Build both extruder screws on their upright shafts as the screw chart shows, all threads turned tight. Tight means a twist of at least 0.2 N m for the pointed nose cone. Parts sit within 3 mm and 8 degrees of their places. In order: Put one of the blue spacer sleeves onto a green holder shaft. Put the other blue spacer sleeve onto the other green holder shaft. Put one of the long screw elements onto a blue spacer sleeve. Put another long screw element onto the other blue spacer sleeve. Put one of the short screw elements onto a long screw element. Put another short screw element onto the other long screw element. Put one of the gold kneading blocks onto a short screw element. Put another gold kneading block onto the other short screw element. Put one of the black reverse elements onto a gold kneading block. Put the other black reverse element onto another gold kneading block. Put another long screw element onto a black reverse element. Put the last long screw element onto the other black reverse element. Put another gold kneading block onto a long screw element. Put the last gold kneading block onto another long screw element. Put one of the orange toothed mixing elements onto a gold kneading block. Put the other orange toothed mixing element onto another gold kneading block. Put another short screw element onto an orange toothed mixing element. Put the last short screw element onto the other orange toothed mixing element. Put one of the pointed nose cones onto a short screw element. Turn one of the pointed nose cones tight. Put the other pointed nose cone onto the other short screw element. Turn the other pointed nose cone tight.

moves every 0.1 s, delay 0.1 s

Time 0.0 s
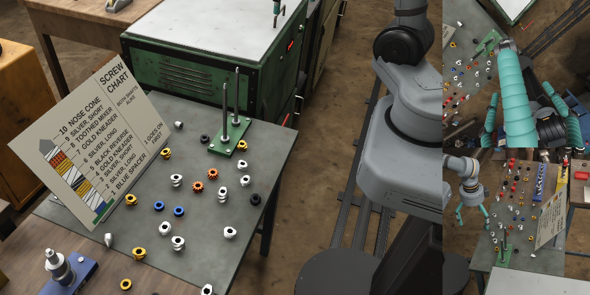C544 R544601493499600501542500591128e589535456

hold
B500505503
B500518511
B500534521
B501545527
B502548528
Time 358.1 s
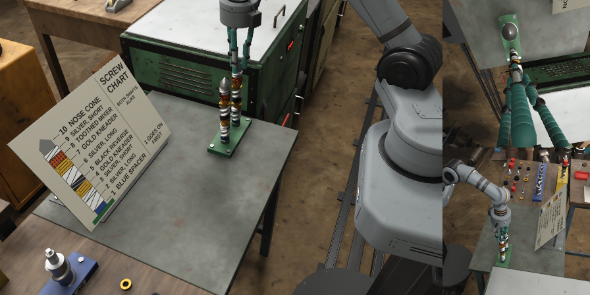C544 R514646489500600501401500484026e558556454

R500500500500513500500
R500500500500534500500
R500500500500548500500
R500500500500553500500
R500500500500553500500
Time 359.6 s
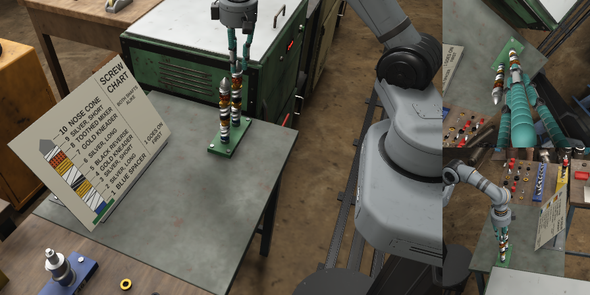C544 R514646489500600500565500576026e557556454

R500500500500554500500
R500500500500554499500
R500500500500553499500e500503501
R500500500500553499500
R500500500501554500500
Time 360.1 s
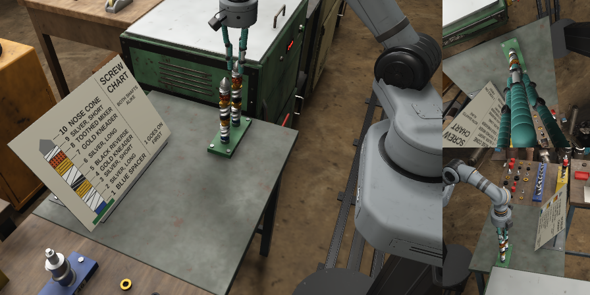C544 R514646489500600499599500486026e557556454

R500500500501554500500
R500500500500554499500
R500500500500553499500
R500500500500553499500e501501500
R500500500501554499500
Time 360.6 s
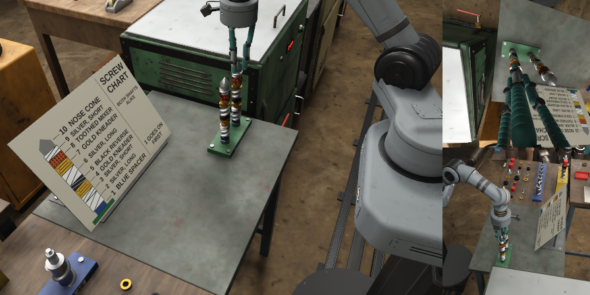C544 R514646489500600499542499409026e557555454

R500500500501554499500
R500500500500553499500
R500500500500553499500
R500500500500542499500
R500500500500520500500
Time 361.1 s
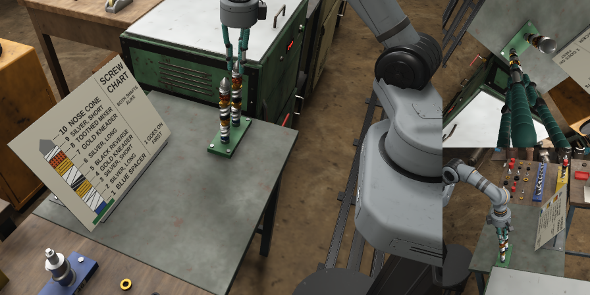C544 R514646489499600500439500421026e557555454

R500500500500505500500
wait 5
R500501500
hold
hold
R500501500500500500511
hold
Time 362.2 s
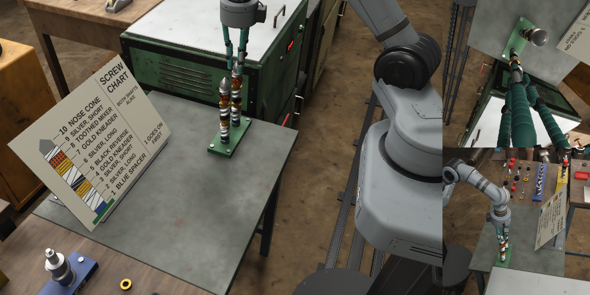C544 R514646489499600500431499427026e557555454

hold
hold
hold
hold
R500500500500488500500e501504501
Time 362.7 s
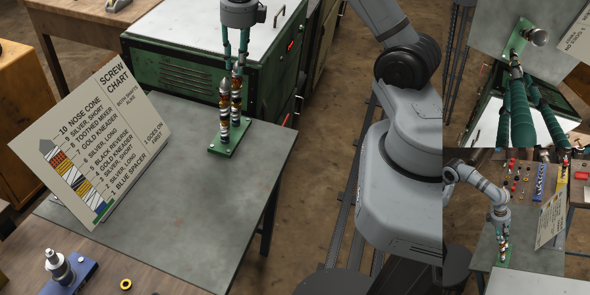C544 R514646489499600500431499427037e557555454

R500500500500466500500
R500500500500451500500
R499499500500447500500
R500500500500446500500
R500500500499446500500
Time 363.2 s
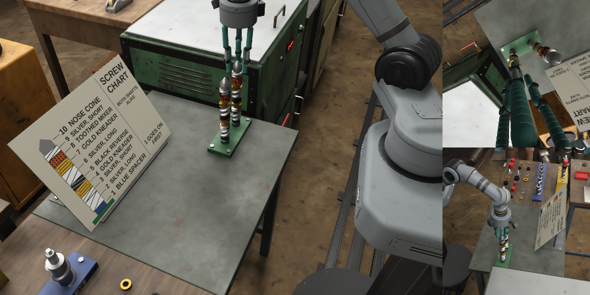C544 R513646489500600500497500400037e557555454

R500500500499446500500
R500500500500446501500e502503501
R500500500500446501500
R501500500500445500500
R500500500499446500500
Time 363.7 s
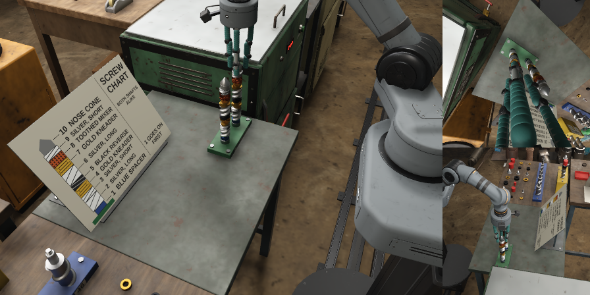C544 R514646489500600500584500445037e557556454

R499500500499446500500
R500500500500446500500
R501500500500446501500
R500500500499446501500
R500500500499446500500e501503501
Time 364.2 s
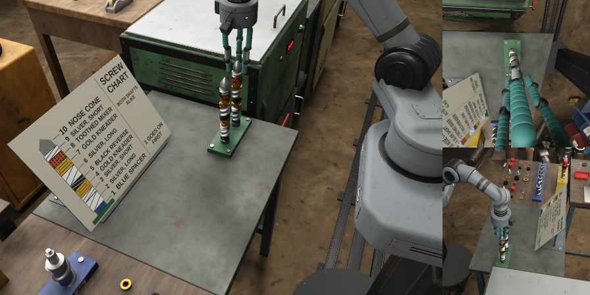C544 R514646489500600500591500542037e557555454

R499500500500445500500
R500500500500446500500
R500500500500446500500
R500500500500446500500
R500500500500446500500
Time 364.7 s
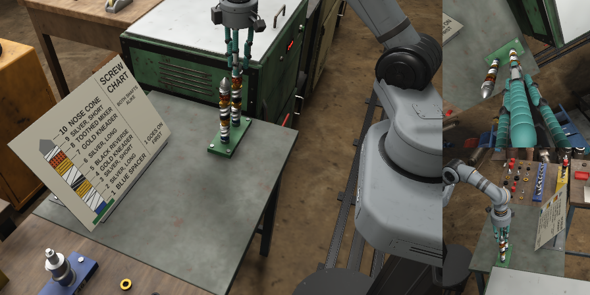C544 R513646489500600501501499600037e557555454

R500500500499446500500
R500500500499446500500e502503501
R500501500500446500500
R500500500500446500500
R500500500500446500500
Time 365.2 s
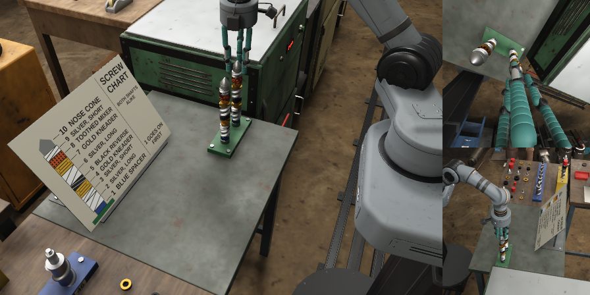C544 R514646489500600500416500554037e557556454

R499500500500446500500
R500500500500446500500
R500500500500458500500
R501500500500479500500
R500500500
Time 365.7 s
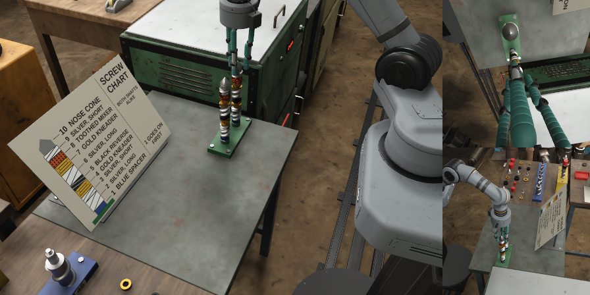C544 R513646489500600500403500478037e557555454

hold
R500500500500501500483
hold
hold
hold
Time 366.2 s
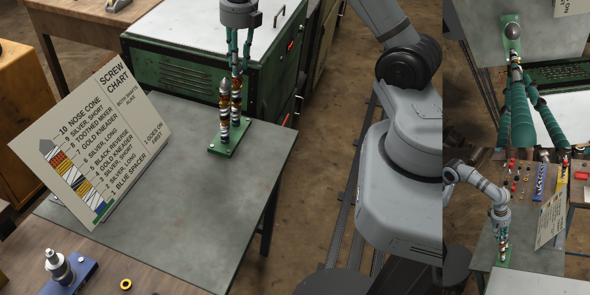C544 R514646489500600500402500478026e557555454

hold
hold
R500500500500512500493
R500500500500534500504e502503501
R500500500500550500500
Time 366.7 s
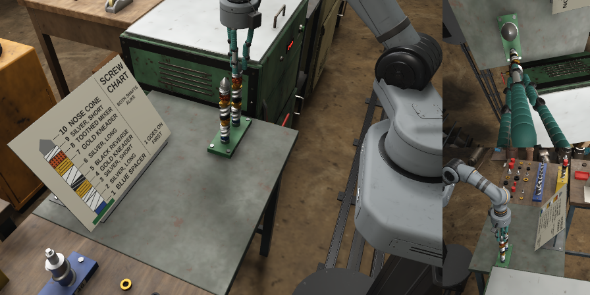C544 R514646489500600500400500501026e558556454

R500500500500555500500
R500500500500555500500
R500500500500555500500
R500500500500555499500
R500500500500555499500e500503500
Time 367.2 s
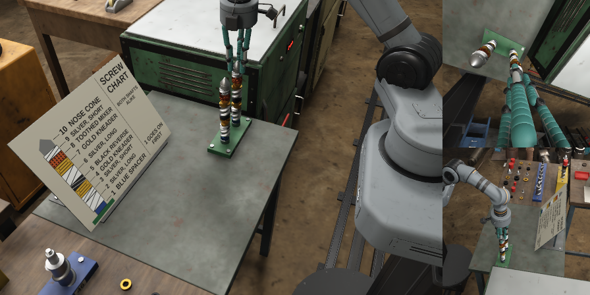C544 R514646489500600500450500586026e557555454

R500500500500555499500
R500500500500555500500
R500500500501555500500
R500500500501555499500
R500500500500556499500
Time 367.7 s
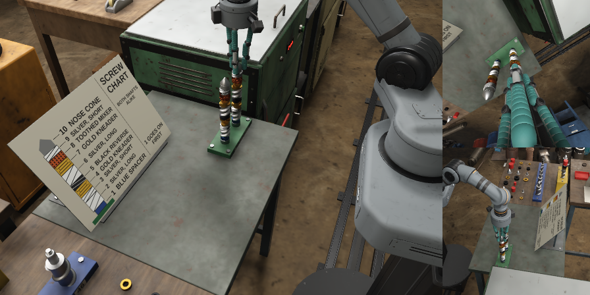C544 R514646489500600500548500588026e557556454

R500500500500556500500e501502501
R500500500500555500500
R500500500500555500500
R500500500501555500500
R500500500501555499500
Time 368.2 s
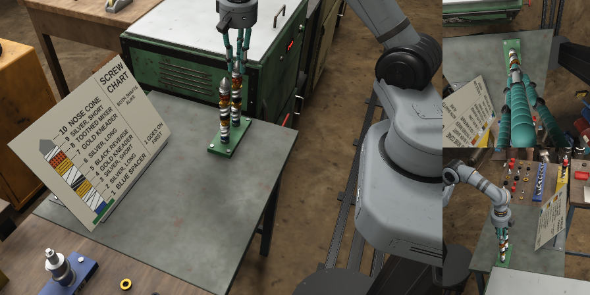C544 R514646489500600499599500513026e557556454

R500500500500555499500e500502501
R500500500500555499500
R500500500501555500500
R500500500501555500500
R500500500500555499500
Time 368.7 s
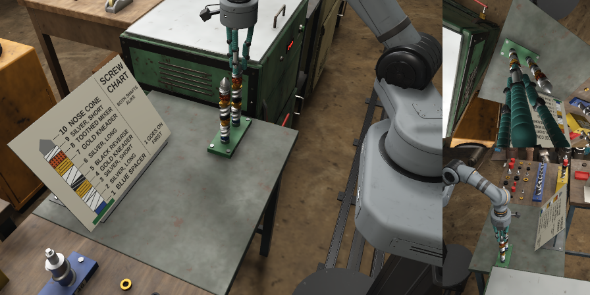C544 R514647489500600500554500416026e557555454

R500500500500555499500e500502500
R500500500500556499500
R500500500500556499500
R500500500500555499500
R500500500500555499500
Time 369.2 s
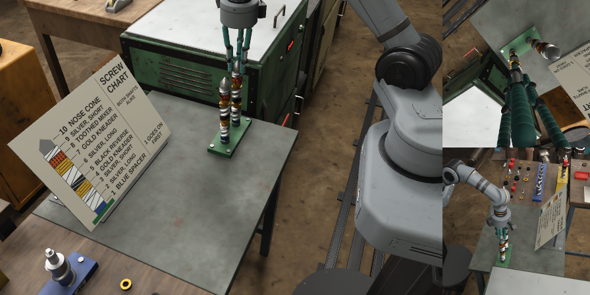C544 R514647489499600500455499411026e557555454

R500500500500543499500
R500500500500521499500
hold
hold
R500500500500500500511
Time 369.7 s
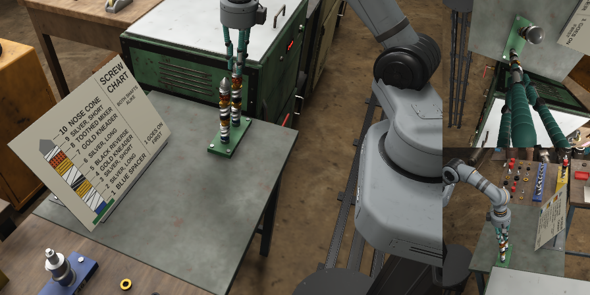C544 R514647489499600500424499435026e557555454

hold
hold
R500500500
R500500500500496499500
R500500500500476500500e501503501
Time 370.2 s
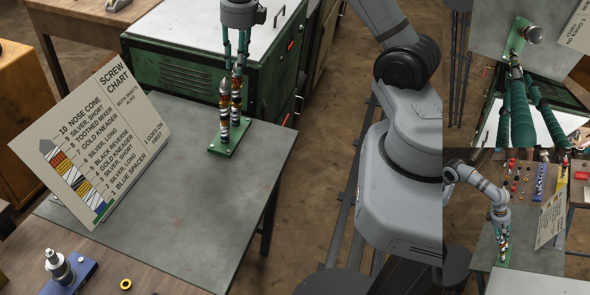C544 R514647489499600500424499434037e557555454

R500500500500456500500
R501499500500446500500
R500499500500444500500
R499500500499444500500
R500500500499444500500
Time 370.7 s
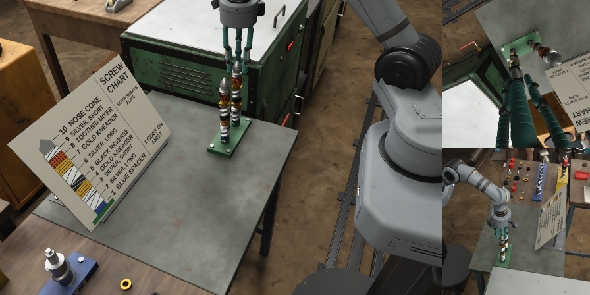C544 R514646489500600500511500401037e557555454

R500499500500444501500e502501500
R500499500500445501500
R501499500500445500500
R500500500499444500500
R499500500499444500500
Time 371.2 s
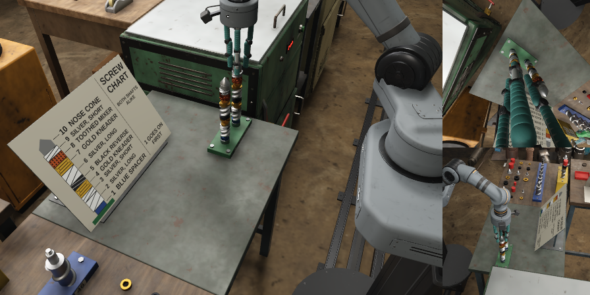C544 R514646489500600500591499459037e557555454

R500500500499444501500e501503502
R500500500500444501500
R501500500500445500500
R500500499500444500500
R499500500499444500500
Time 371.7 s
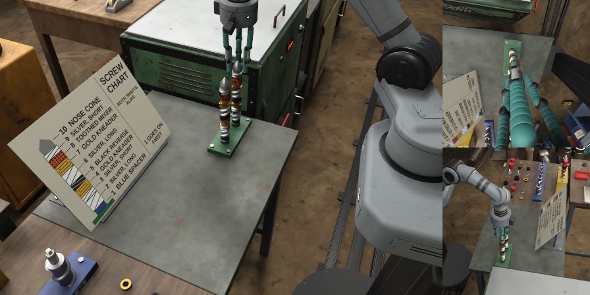C544 R514646489500600500581500559037e557555454

R500500501499444500500
R500500501500445500500e501503500
R500500500500445500500
R501500499500444500500
R500500499499444500500
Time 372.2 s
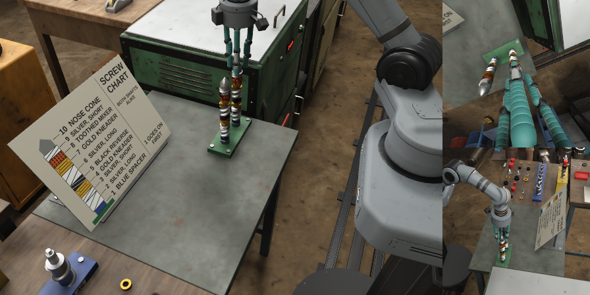C544 R514646490500600501490499599037e557556454

R499500500499444500500
R499500501500444500500
R500500500500444500500
R501500500500444500500e501502501
R500500500499445500500
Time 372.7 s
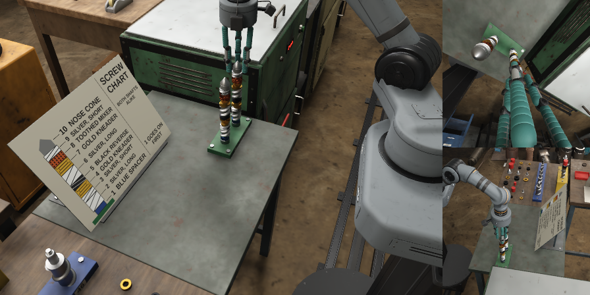C544 R513646489500600501409500541037e557556454

R500500500499445501500
R500500500500448501500
R500500500500467500500
R500500500500488500500
hold
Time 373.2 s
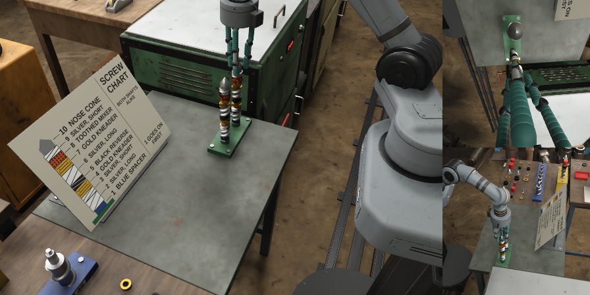C544 R514646489500600500404500472037e558555454

hold
R500500500500501500463
hold
hold
hold
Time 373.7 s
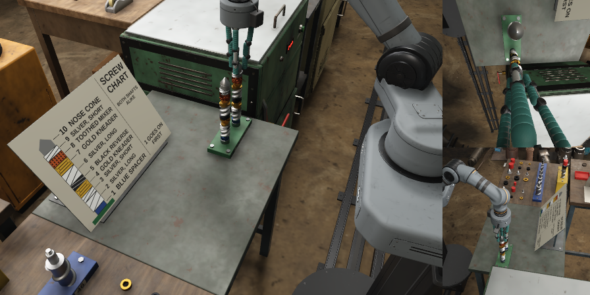C544 R514646489499600500404499472026e557555454

hold
hold
R500500500500503500500
R500500500500522500500
R500500500501544499500e500502499
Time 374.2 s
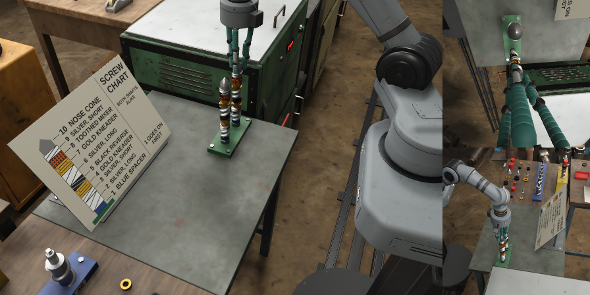C544 R514646489499600500401499485026e557555454

R500500500501554499500
R500500500500555500500
R500500500500555500500
R500500500500555500500
R500500500500555500500
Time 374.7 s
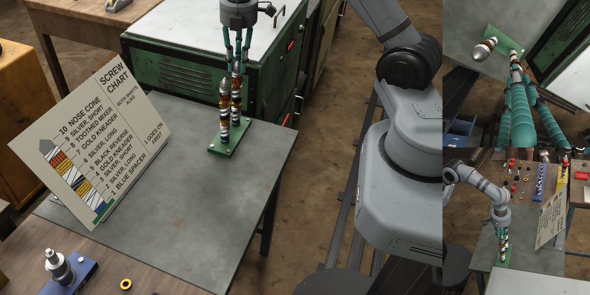C544 R514646489500600500428500569026e557556454

R500500500500555499500e500502500
R500500500500555499500
R500499500501555499500
R500499500501555499500
R500499500500556499500
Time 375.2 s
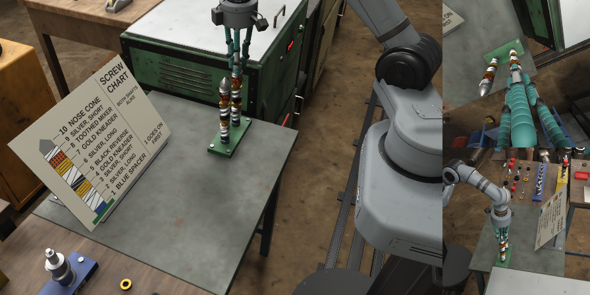C544 R514646489500600500533500595026e557555454

R500500500500555500500e501502501
R500500500501555500500
R500499500501555499500
R500499500500556499500
R500499500500555500500
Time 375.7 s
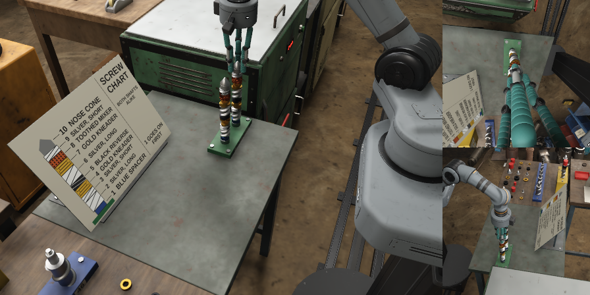C544 R514646489500600500598500520026e557556454

R500499500501555500500e502502500
R500499500501555499500
R500499500500555499500
R500499500500555499500
R500499500500555499500
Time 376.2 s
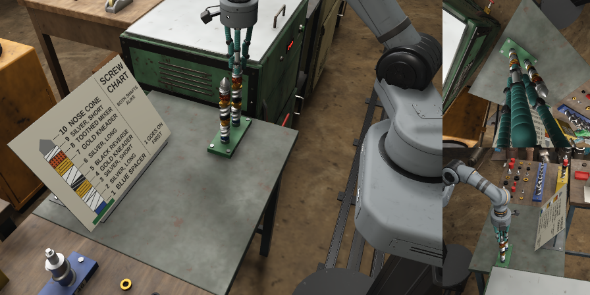C544 R514646489500600499568500427026e557556454

R500499500500556499500
R500499500500556499500
R500499500500556499500e501502500
R500499500500553499500
R500499500500541499500
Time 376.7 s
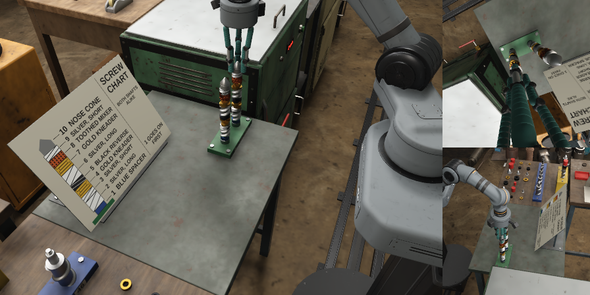C544 R514646489499600500482499402026e558555454

R500499500500528499500
R500500500500521500500
R500500500500520500500
R500500500500493500500
hold
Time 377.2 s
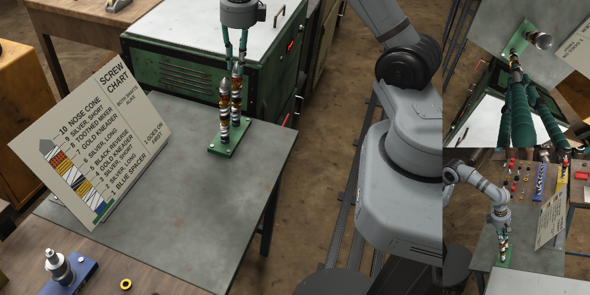C544 R514646489500600500443500418026e557555454

hold
hold
hold
R500500500500499500511
hold
hold
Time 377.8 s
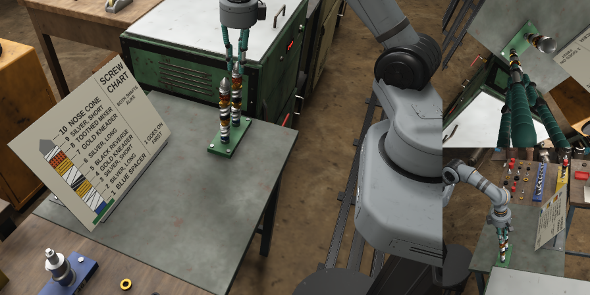C544 R514646489500600500453500411028e557555454

hold
hold
hold
R500500500500488500500
R500500500500467500500
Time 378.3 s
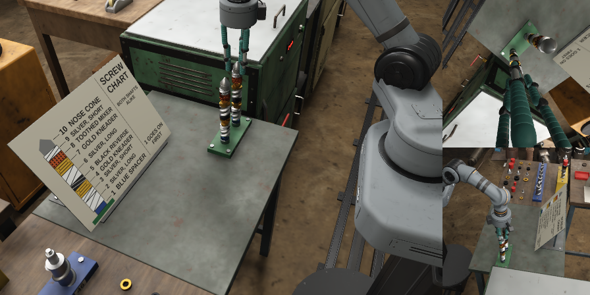C544 R514646489500600500460500408037e557555454

R500500500500453500500
R500500500499448500500
R501500500499447500500
R501500500500447501500e504502500
R500500500500459501500
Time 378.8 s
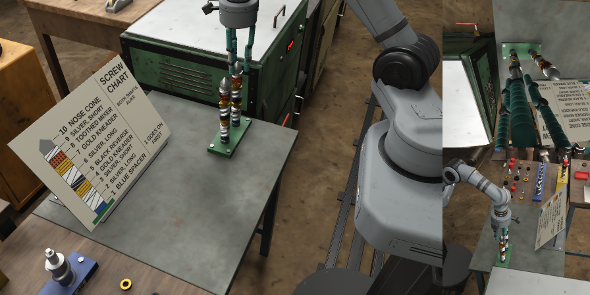C544 R514646489500600500542499409037e556555454

R500499500500481500500
R499499500500495500500
hold
R501500500500501500463
hold
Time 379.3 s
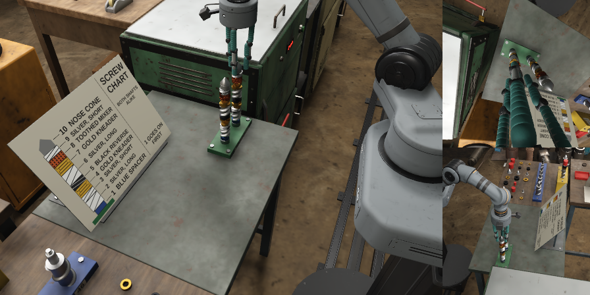C544 R514646489500600500565500424035e557556454

hold
hold
hold
hold
hold
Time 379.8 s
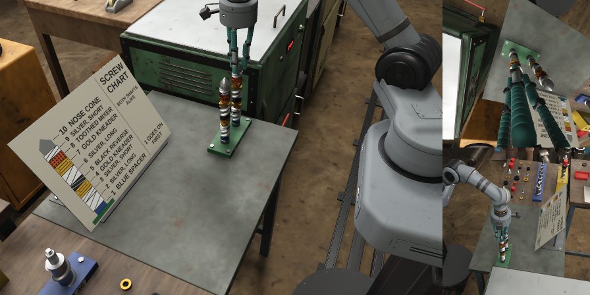C544 R514646489500600500565500424026e557556454

hold
R500500500500508500500
R500500500500523500500
R500500500500534500500
R500500500500538499500
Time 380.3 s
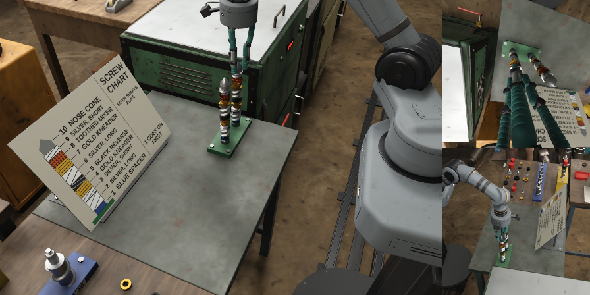C544 R514646489500600500541500409026e557555454

R500500500500539499500
R500500500500539500500
R500500500500531500500
R500500500500516500500
hold
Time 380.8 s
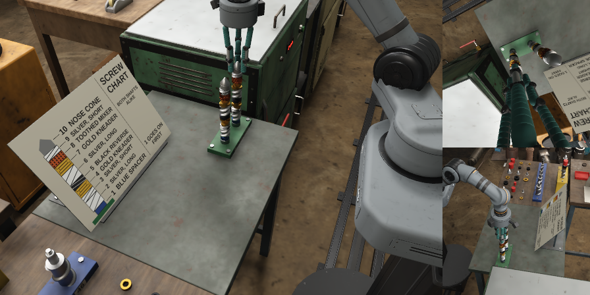C544 R514646489500600500489500401026e557555454

hold
R500500500500502500520
hold
hold
hold
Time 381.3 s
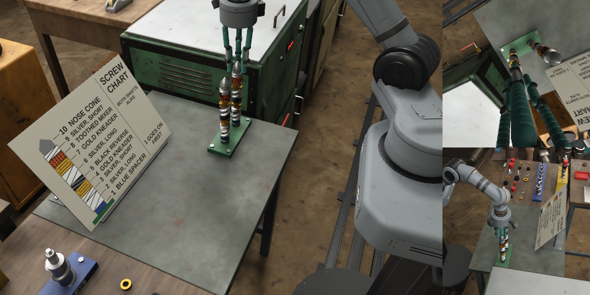C544 R514646489500600500487500401039e557555454

hold
hold
R500499500
R500493500
R500485500
R500476500
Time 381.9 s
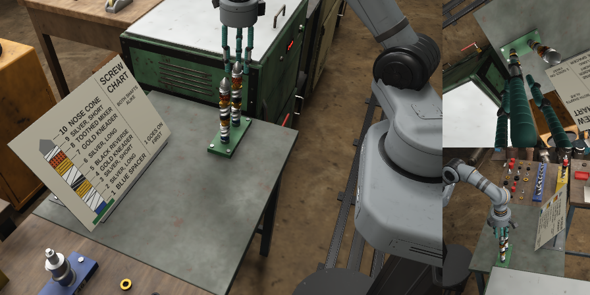C544 R514644489500600500486500401046e557554453

R500471500
R499474500
R499482500
R500491500
hold
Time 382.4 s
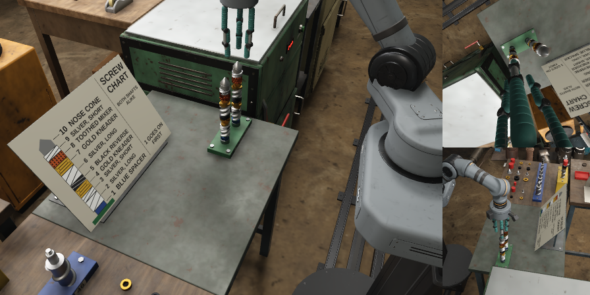C544 R514632489500600500487500401046e558550452

R500500500
hold
R500499500500500499509
R502490499
R504479498500500500524
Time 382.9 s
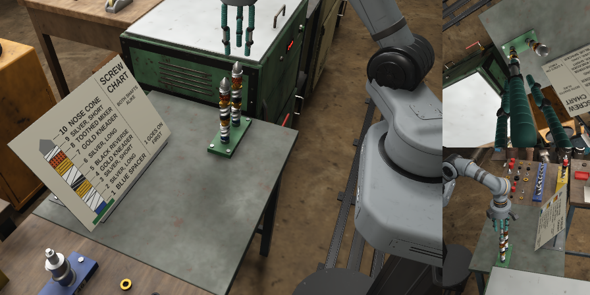C544 R514631489501600500486500401051e558551452

R508467497e509493495
R510460496500500500518
R509465496
R505475497
R502488499
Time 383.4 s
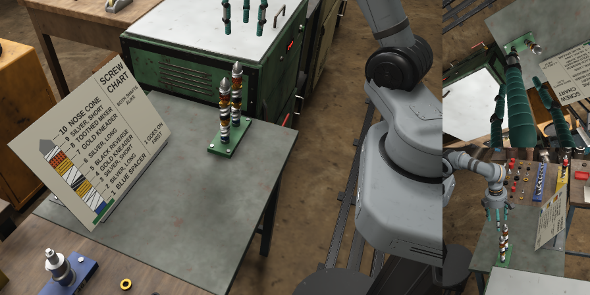C544 R518613487500600500486500401080e561546448

hold
R501500500
hold
hold
hold
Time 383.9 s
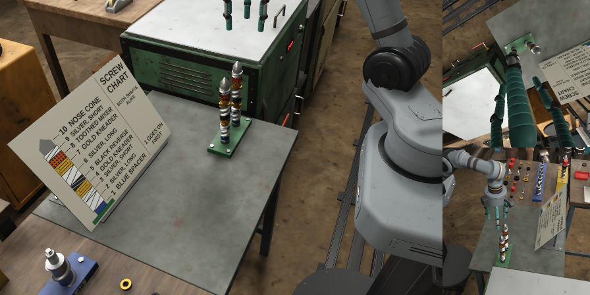C544 R518612487500600500486500401080e561546448

hold
hold
hold
hold
hold
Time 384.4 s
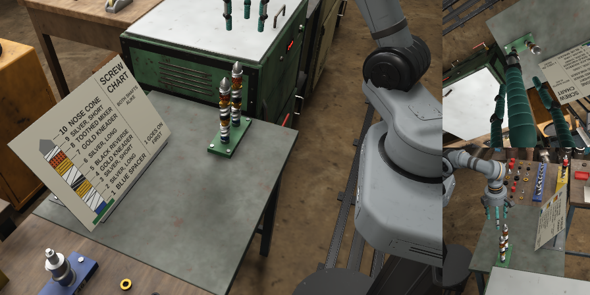C544 R518612487500600500486500401080e561546448

done
